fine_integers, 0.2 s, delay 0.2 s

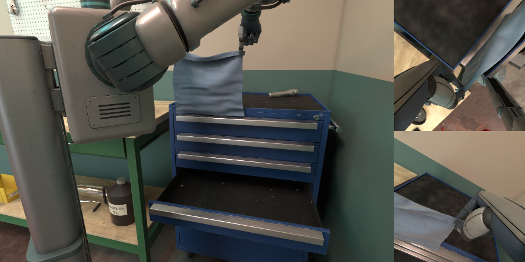R 565 157 626, -5 23 -97, 73 67 12, 0, tips 15 46 119, 17 59 122, 7 33 70, -8 29 64, -17 31 57. L 374 340 626, -68 -44 -58, -44 -39 81, 0, tips 14 -45 120, 17 -58 122, 7 -33 70, -8 -29 64, -17 -31 56. Camera -15 -597 606, 43 85 -30, 89 -46 -2
56528,15685,62564,-11850,-27405,-2923,0,1467,4590,11894,1676,5890,12169,696,3287,7019,-795,2851,6449,-1709,3096,5660,37418,33987,62583,20301,-9958,-5939,0,1401,-4483,11997,1750,-5788,12152,687,-3278,7006,-781,-2892,6423,-1709,-3087,5648

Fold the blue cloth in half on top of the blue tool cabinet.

59364,18456,60551,-12265,-27413,-3941,0,1868,6692,10784,2166,2941,10858,696,3275,7009,-813,2853,6359,-1650,3062,5782,40166,36728,60535,22134,-9830,-3892,0,1923,-6885,10689,2148,-2937,10819,695,-3247,6944,-808,-2917,6302,-1594,-3091,5688
